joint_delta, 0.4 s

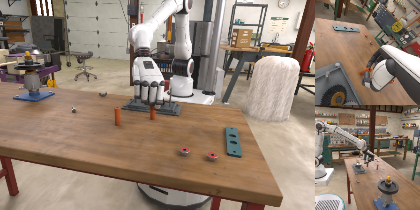R joints 2 10 108 28 49 -86, 620 94 46, 0 0 -100, 70 71 0, 3, tips 24 48 154, 26 83 156, 9 61 95, -14 57 85, -30 57 76. Torso joints 357. Base. Camera 1264 430 334, -84 -41 -35, -46 89 5

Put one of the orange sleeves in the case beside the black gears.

R499462500464534526497t501514494i502487494m500501495r499501495l500501496 B500500500
